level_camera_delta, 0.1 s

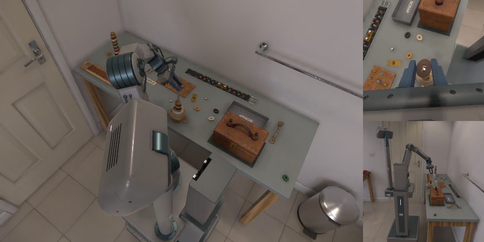R 16 858 798, 61 78 -11, -18 0 -98, 28. Base. Camera 1118, 3 82 57, 100 -3 0

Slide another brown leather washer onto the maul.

R499504500500501500490 B500500500
